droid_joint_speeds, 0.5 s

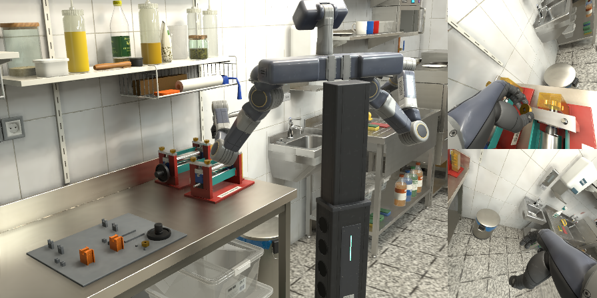R joints 99 52 -31 115 73 -115 -14, 283 -461 361, 0 0 -100, 100 1 0, 70, tips 15 4 124, 24 89 126, 6 89 125, -10 41 65, -22 39 59. L joints 35 41 -45 85 32 -76 -1, 589 207 191, -1 -1 -100, -96 27 0, 16, tips 24 -30 124, 24 -62 126, 5 -59 125, -11 -43 56, -22 -42 51. Torso joints 786. Base. Camera -1493 930 768, 91 -32 -26, -34 -94 -3

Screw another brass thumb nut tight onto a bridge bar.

[-0.01, 0.00, 0.00, 0.00, 0.00, 0.00, 0.01, 0.27, 0.000, 0.000, 0.000, 0.000, 0.000, 0.000, 0.000, 0.000, 0.000, 0.000, 0.000, 0.000, 0.000, 0.000, 0.000, 0.05, 0.08, -0.03, -0.10, 0.27, 0.02, -0.34, 1.00, -0.006, 0.000, 0.000, 0.000, 0.000, 0.000, 0.000, 0.000, 0.000, 0.000, 0.000, 0.000, 0.000, 0.000, 0.000, -0.001, 0.000, 0.000, 0.000]
